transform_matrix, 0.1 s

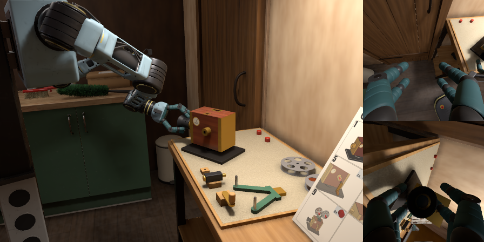R 494 -73 92, 68 -63 -37, 50 2 87, 64, tips 19 -40 131, 19 40 131, -19 24 132, -19 -27 132. L 521 221 208, 58 -28 -76, -42 -91 1, 57, tips 19 37 131, 19 -37 131, -19 -37 131, -19 37 131. Base. Camera -80 -1028 456, 48 82 -31, 85 -52 -5
right matrix: 0.540 0.496 0.680 0.494 0.776 0.019 -0.631 -0.073 -0.326 0.868 -0.375 0.092; gripper: 0.064; thumb: 0.019 -0.040 0.131; index: 0.019 0.040 0.131; middle: -0.019 0.024 0.132; ring: -0.019 -0.027 0.132
left matrix: 0.693 -0.424 0.583 0.521 -0.319 -0.905 -0.280 0.221 0.646 0.008 -0.763 0.208; gripper: 0.057; thumb: 0.019 0.037 0.131; index: 0.019 -0.037 0.131; middle: -0.019 -0.037 0.131; ring: -0.019 0.037 0.131
base: 0.000 0.000 0.000

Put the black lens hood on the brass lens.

right matrix: 0.539 0.498 0.680 0.491 0.776 0.021 -0.630 -0.062 -0.328 0.867 -0.375 0.092; middle: -0.019 0.011 0.128; ring: -0.019 -0.012 0.128
left matrix: 0.693 -0.425 0.583 0.521 -0.320 -0.905 -0.279 0.222 0.646 0.006 -0.763 0.208; gripper: 0.058; middle: -0.019 -0.038 0.131
